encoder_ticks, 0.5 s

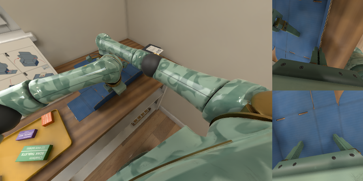R joints 86 4 -57 37 107 -111 -45, 655 -72 817, -9 28 -95, 95 32 0, 101. L joints 94 0 -88 93 97 -107 53, 492 -92 854, 31 -8 -95, -91 -30 -27, 3. Torso joints 218. Base. Camera 183 -37 1243, 52 -30 -80, -49 -87 0
3026,2092,1399,2467,3268,789,1532,101,3118,2050,1046,3105,3147,825,2656,3,218,0,0,2048

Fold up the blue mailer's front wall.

3026,2147,1393,2573,3291,729,1613,85,3120,2038,1038,3129,3159,814,2699,0,218,0,0,2048
